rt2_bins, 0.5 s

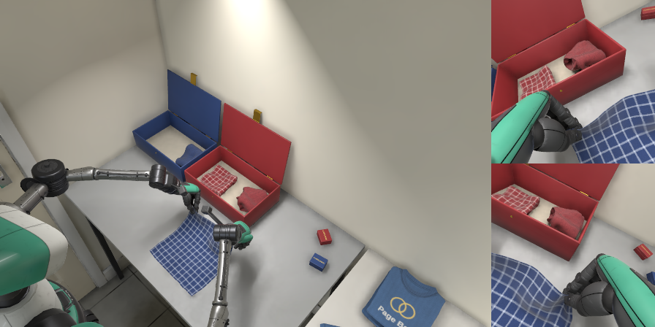R 610 -89 74, -16 26 -95, 99 0 -16, 0, tips 15 41 125, 22 48 125, 4 48 126, -12 47 122, -28 49 109. L 611 102 75, -16 -25 -96, -99 1 16, 0, tips 15 -42 125, 21 -52 126, 4 -51 126, -13 -47 122, -27 -49 110. Base. Camera 136 -615 1205, 50 47 -73, 68 -73 -1

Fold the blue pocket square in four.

0 110 128 141 128 106 126 255 128 128 128 128 128 128 128 128 128 128 128 128 128 128 128 112 128 142 129 106 126 255 128 128 128 128 128 128 128 128 128 128 128 128 128 128 128 128 128 128
